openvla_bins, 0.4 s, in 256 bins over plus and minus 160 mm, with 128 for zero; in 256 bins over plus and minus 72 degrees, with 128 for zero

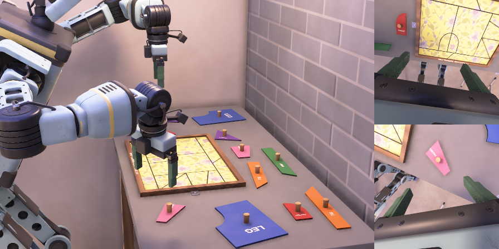R -81 122 1363, 1 87 49, 75 32 -58, 110. L -93 -148 1779, 1 95 33, 15 32 -93, 110. Base. Camera 696, 0 -95 -33

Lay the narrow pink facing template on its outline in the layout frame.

141 132 147 121 107 119 255 128 128 128 128 128 128 255 128 128 128
